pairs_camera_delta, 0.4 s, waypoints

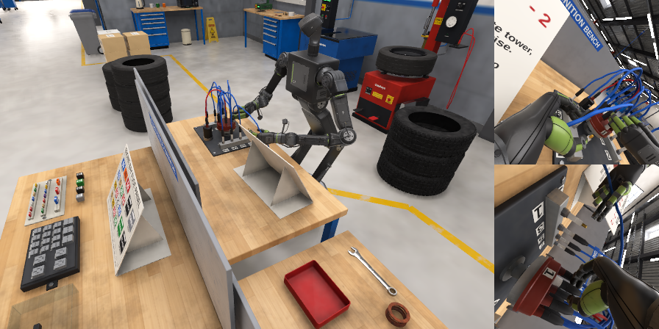R -84 -307 1654, -99 13 0, 8 57 -82, 18, tips 15 30 124, 24 63 125, 7 63 125, -10 40 66, -21 39 59. L 46 -192 1552, -53 -39 75, 85 -33 42, 36, tips 15 -21 124, 24 -72 125, 7 -72 126, -10 -40 66, -22 -39 60. Base. Camera 1708, 0 -81 -59

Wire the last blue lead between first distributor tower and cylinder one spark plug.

R: position x=+0 y=+0 z=+0 thumb thumb_x=+0 thumb_y=+0 thumb_z=+0 index index_x=+0 index_y=+0 index_z=+0 middle middle_x=+0 middle_y=+0 middle_z=+0 ring ring_x=+0 ring_y=+0 ring_z=+0 little little_x=+0 little_y=+0 little_z=+1 | L: position x=+47 y=+46 z=+2 rotation rx=-9.0 ry=-7.0 rz=-13.5 grip=+1 thumb thumb_x=+0 thumb_y=+0 thumb_z=+0 index index_x=+0 index_y=+0 index_z=+0 middle middle_x=+0 middle_y=+0 middle_z=+0 ring ring_x=+0 ring_y=-1 ring_z=+0 little little_x=+0 little_y=+0 little_z=+0
